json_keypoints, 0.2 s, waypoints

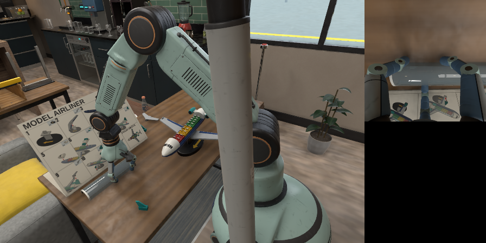R 434 141 15, 1 1 -100, 52 85 1, 74, tips 0 -45 147, 37 21 147, -42 23 147. Base. Camera -158 463 631, 52 -66 -54, -80 -60 -5
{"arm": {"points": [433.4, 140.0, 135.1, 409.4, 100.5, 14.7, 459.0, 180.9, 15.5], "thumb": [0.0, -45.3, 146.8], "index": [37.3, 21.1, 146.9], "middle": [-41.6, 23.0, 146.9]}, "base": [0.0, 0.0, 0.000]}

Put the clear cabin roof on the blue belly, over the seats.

{"arm": {"points": [433.4, 140.0, 134.6, 414.7, 108.9, 14.4, 453.9, 172.4, 14.9], "thumb": [0.0, -36.9, 145.8], "index": [26.3, 15.1, 144.9], "middle": [-29.8, 17.1, 144.9]}, "base": [0.0, -0.1, 0.000]}
